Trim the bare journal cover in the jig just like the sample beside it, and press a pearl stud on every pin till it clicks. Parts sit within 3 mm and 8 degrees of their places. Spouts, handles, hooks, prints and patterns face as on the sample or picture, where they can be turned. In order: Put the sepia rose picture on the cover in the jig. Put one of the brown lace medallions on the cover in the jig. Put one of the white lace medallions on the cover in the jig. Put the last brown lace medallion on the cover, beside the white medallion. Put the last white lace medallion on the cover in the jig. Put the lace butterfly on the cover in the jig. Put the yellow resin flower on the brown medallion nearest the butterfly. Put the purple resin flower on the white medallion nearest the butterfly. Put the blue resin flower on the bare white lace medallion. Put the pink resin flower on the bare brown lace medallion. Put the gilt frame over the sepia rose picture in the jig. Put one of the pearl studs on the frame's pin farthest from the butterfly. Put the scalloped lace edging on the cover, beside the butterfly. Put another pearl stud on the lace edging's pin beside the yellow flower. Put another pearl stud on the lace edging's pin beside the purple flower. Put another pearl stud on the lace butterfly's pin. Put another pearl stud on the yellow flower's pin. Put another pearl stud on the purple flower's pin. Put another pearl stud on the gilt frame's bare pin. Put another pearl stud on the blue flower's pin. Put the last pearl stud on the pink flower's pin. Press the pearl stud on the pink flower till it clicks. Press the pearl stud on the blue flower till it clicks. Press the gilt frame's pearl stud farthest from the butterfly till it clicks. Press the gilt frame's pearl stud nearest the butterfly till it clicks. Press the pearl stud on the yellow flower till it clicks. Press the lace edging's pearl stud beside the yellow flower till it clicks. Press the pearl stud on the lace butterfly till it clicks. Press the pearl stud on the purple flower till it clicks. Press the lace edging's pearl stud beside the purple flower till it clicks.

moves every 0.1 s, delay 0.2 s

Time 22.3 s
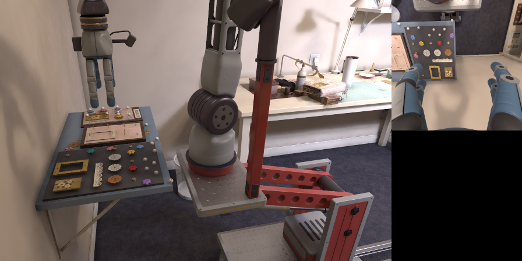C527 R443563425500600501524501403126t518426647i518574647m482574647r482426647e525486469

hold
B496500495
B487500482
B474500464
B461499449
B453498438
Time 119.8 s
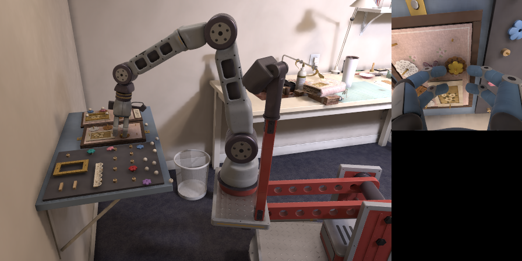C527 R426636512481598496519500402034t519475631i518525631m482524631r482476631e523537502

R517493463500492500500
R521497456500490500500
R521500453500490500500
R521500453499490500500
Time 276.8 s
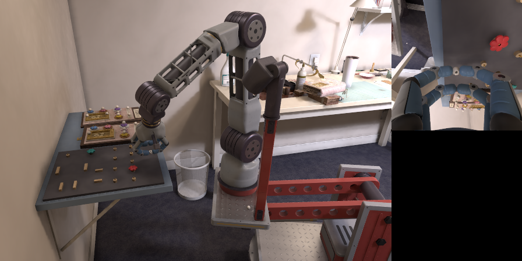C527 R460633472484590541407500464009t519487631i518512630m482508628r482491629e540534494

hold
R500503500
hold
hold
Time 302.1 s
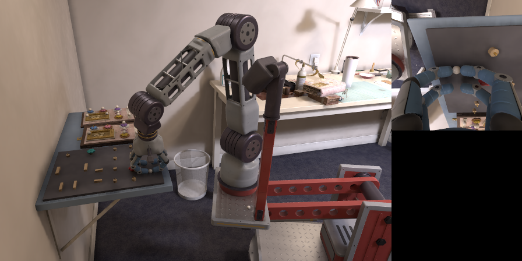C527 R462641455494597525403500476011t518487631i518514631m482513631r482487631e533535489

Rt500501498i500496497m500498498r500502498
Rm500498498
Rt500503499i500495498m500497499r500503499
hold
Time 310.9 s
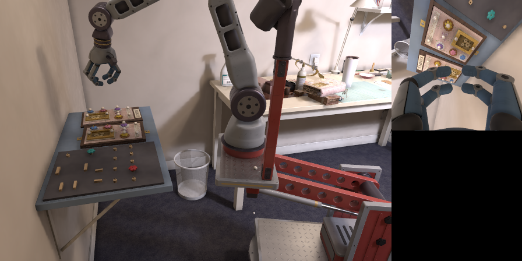C527 R413585520482597519428500431017t518484630i518517631m482516630r482484630e514496501

R500478500e502481500
R500480500e501482500
R500483500e500482500
R499486500e499482500
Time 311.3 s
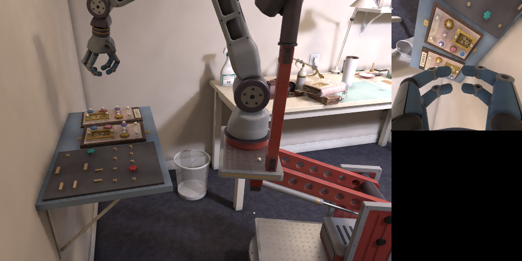C527 R413576520482597519428500431017t518484630i518517631m482516630r482484630e514488501

R499491500e499488500
R499496500
hold
hold
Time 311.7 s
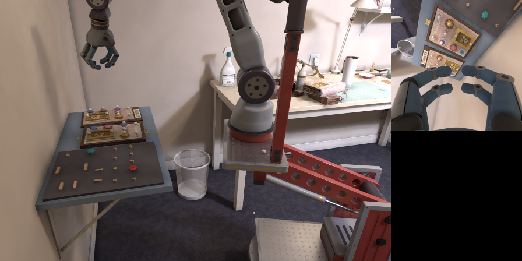C527 R413571520482597519428500431017t518484630i518517631m482516630r482484630e513481501

hold
R500499500
hold
R501500500t500499500i500501500m500502500r500498500
R504503495499499499500t500498500
R508507489499497497500i500501500
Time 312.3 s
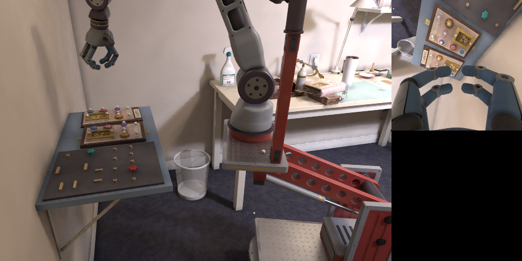C527 R413571520482597519428500431017t518484630i518517631m482516630r482484630e513481501

R513511481498495494500
R519514475497494492500
R525518468496493490500
R530520464495491489500
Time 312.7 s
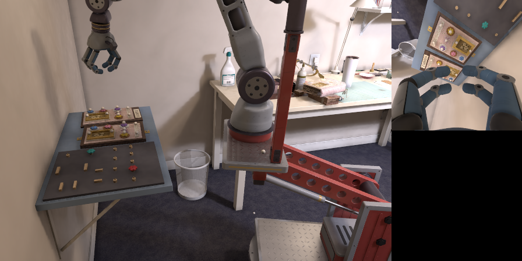C527 R417574515487598516431503427020t518482630i518518631m482518630r482482630e514481500

R534521463495490488500
R536519464495490487500
R538518465495491487500
R539517466495491487500
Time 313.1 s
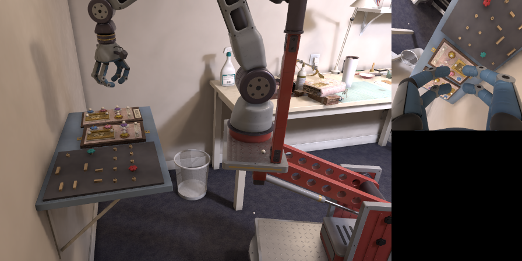C527 R430583499502600509442508419020t518482630i518518631m482518630r482482630e515480497

R541517467495490486500
R542516469494490486500
R543515471494490486500
R544514472494490486500
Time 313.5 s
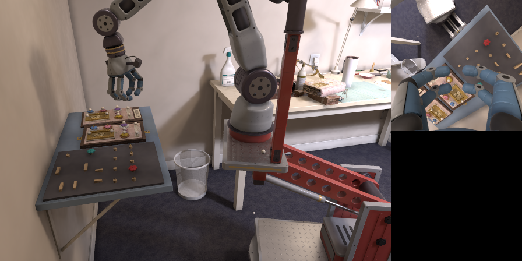C527 R447590485520598504457512411020t518482630i518518631m482518630r482482630e515480493

R545513473495490485500
R547512475495490485500
R548511477495491485500
R549511478494491484500
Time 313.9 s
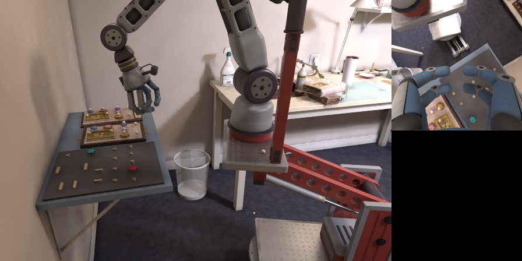C527 R467596472539592501473512405020t518482630i518518631m482518630r482482630e515480489

R550510480494491483500
R551510483495491483500
R552509485495491483500
R552510487495491482500
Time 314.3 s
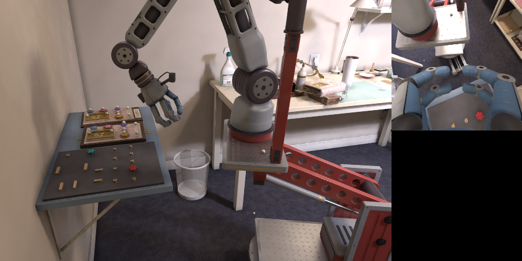C527 R488600463559581500489509401020t518482630i518518631m482518630r482482630e514482485

R552511490496491481500
R552511492497492480500
R552513495498493479500
R552517498499494478500
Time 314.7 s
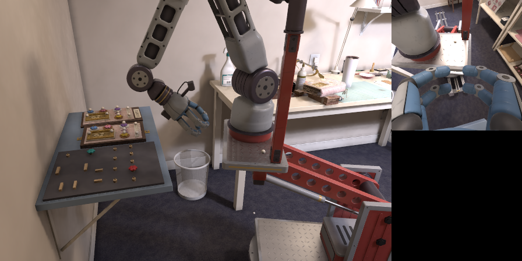C527 R511604458578563505504504400020t518482630i518518631m482518630r482482630e510485478

R548520502500494478500
R543521505501495480500
R535518506502497484500
R528514506503498487500
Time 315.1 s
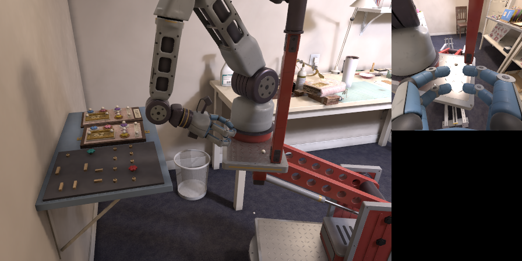C527 R533611458593535513514500401020t518482630i518518631m482518630r482482630e498495464

R518509505502498492500
R510506503501499495500
R505503502
hold
